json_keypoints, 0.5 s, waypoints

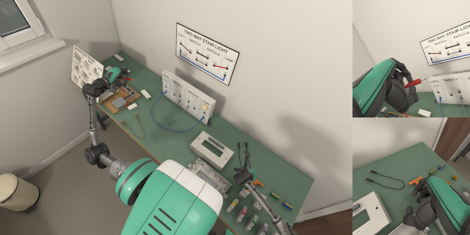R 458 -101 176, 24 45 -86, 57 -78 -26, 14, tips 18 27 107, 17 68 108, 6 44 74, -10 40 66, -21 39 59. L 341 618 465, 65 -1 -76, -70 -40 -59, 2, tips 18 -34 107, 19 -56 107, 7 -45 62, -11 -43 56, -22 -42 51. Base. Camera -61 -67 1146, 46 38 -80, 66 -75 2
{"right": {"points": [429.1, -155.3, 278.5, 448.6, -87.3, 180.0, 467.9, -114.1, 171.3], "thumb": [17.6, 26.6, 106.8], "index": [17.2, 67.5, 108.2], "middle": [5.9, 43.8, 74.4], "ring": [-10.0, 40.3, 66.0], "little": [-21.3, 39.2, 59.2]}, "left": {"points": [263.6, 619.6, 556.3, 333.6, 613.8, 458.4, 348.9, 622.5, 471.2], "thumb": [18.5, -33.7, 106.8], "index": [19.3, -55.7, 107.4], "middle": [6.6, -45.1, 62.4], "ring": [-10.5, -43.2, 55.8], "little": [-22.1, -41.8, 51.0]}, "base": [0.0, 0.0, 0.000]}

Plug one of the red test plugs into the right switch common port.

{"right": {"points": [429.1, -155.2, 278.5, 448.7, -87.2, 180.0, 468.0, -114.0, 171.3], "thumb": [17.6, 25.9, 107.5], "index": [17.2, 67.4, 108.2], "middle": [5.7, 43.9, 73.8], "ring": [-10.0, 40.3, 65.3], "little": [-21.0, 39.2, 59.2]}, "left": {"points": [263.6, 619.5, 556.4, 334.2, 614.1, 459.0, 348.3, 622.1, 470.8], "thumb": [19.1, -38.1, 105.1], "index": [19.9, -51.3, 105.2], "middle": [6.6, -45.1, 62.3], "ring": [-10.3, -42.7, 55.8], "little": [-21.7, -41.8, 51.2]}}
